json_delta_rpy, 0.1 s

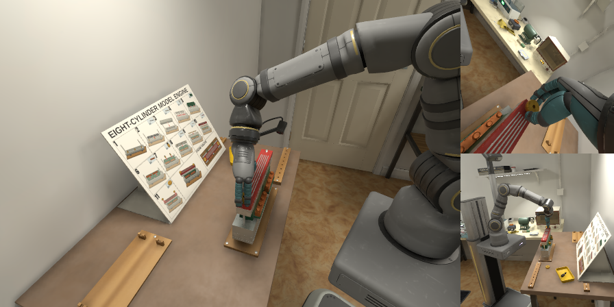R 373 232 170, 1 -1 -100, -49 87 -1, 21, tips 13 23 104, 20 56 106, 5 57 105. Base. Camera 151 532 521, 55 -63 -54, -76 -65 -1

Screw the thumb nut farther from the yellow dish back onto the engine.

{"arm": {"rotation": {"roll": -0.1, "pitch": 0.2, "yaw": -12.6}, "grip": 0.08}}
